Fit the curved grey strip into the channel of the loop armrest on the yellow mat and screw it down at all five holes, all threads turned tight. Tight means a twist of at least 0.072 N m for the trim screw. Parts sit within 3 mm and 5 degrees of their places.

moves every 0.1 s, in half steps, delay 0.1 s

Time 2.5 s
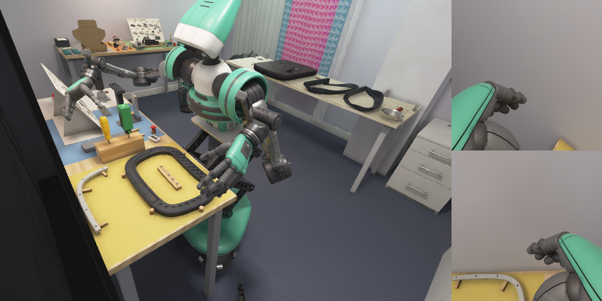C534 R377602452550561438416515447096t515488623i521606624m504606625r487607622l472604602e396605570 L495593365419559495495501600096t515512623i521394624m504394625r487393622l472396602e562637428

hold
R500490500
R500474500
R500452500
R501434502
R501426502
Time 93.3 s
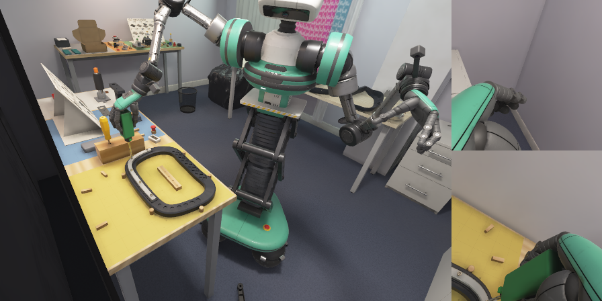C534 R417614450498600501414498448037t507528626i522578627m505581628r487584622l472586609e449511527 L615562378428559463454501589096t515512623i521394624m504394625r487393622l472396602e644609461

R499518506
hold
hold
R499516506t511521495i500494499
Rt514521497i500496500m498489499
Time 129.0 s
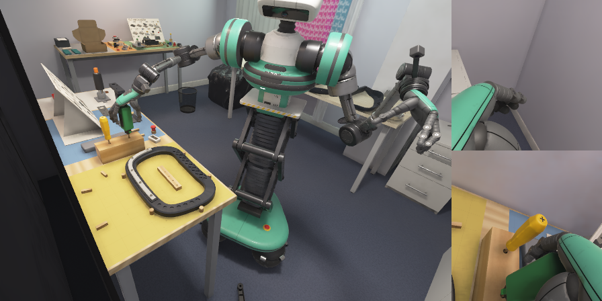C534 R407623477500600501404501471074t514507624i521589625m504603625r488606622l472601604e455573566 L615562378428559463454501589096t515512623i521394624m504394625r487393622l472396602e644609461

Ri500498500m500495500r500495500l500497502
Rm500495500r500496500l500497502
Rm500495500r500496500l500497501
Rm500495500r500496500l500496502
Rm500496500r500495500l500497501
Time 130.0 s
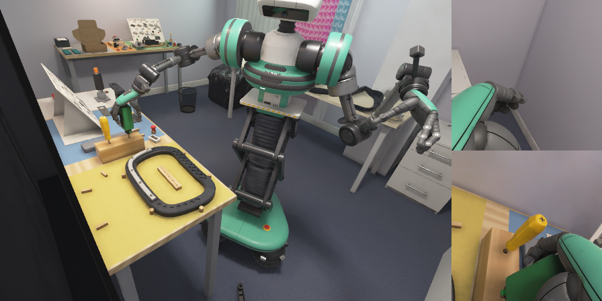C534 R407622477501600501404501472066t515507624i521586625m504588625r488593621l472590609e455573566 L615562378428559463454501589096t515512623i521394624m504394625r487393622l472396602e644609461

R500430500r500498500
R503410501r500497500
R510400496499496503500r500496500e491484496
R519402488497490507500r500496500e492484498
R534428479492482514500e502500503
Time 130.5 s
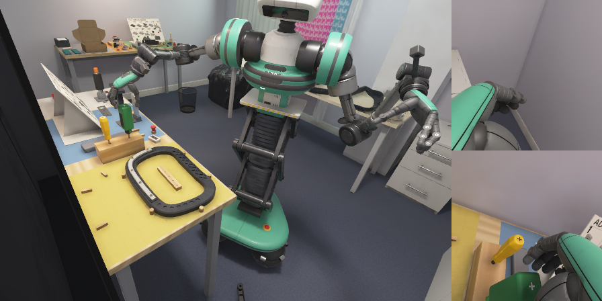C534 R408602477499600500405499470065t515507624i521586625m504587625r488589621l472589609e454571565 L615562378428559463454501589096t515512623i521394624m504394625r487393622l472396602e644609461

R545454470489476521500e511512510
R555474467488472522500
R554476465488472522500
R550478467488474519500
R545482470490476518500
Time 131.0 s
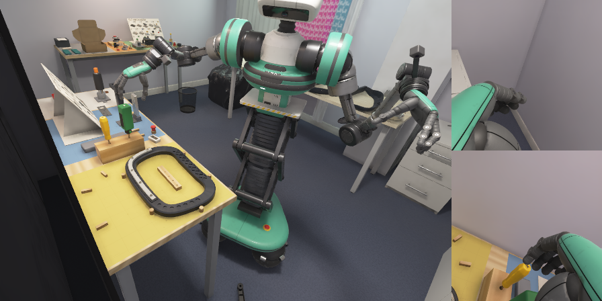C534 R419592468483598489415480451065t515507624i521586625m504587625r488587621l472589609e456573567 L615562378428559463454501589096t515512623i521394624m504394625r487393622l472396602e644609461

R536486475491480515500
R526490484493486511500
R514494492
hold
hold
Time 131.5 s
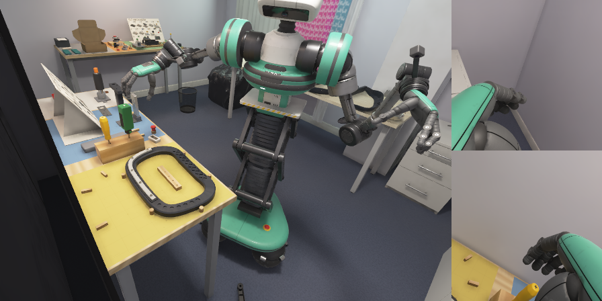C534 R426589464475595481424469443065t515507624i521586625m504587625r488587621l472589609e458576569 L615562378428559463454501589096t515512623i521394624m504394625r487393622l472396602e644609461

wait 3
R498500501
hold
hold
R499500498
hold
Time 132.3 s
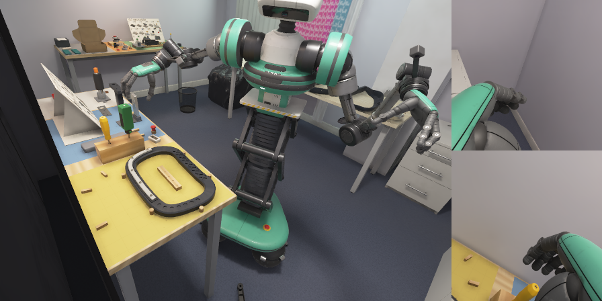C534 R426589464476595481424469443065t515507624i521586625m504587625r488587621l472589609e458576569 L615562378428559463454501589096t515512623i521394624m504394625r487393622l472396602e644609461

hold
hold
hold
hold
hold
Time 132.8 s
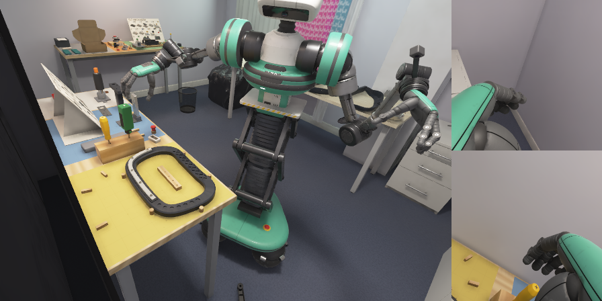C534 R426589463476595481424469443065t515507624i521586625m504587625r488587621l472589609e458576568 L615562378428559463454501589096t515512623i521394624m504394625r487393622l472396602e644609461

hold
hold
hold
hold
hold
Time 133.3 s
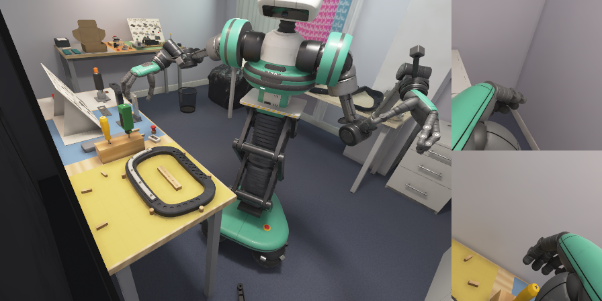C534 R426589463476595481424469443065t515507624i521586625m504587625r488587621l472589609e458576568 L615562378428559463454501589096t515512623i521394624m504394625r487393622l472396602e644609461

done
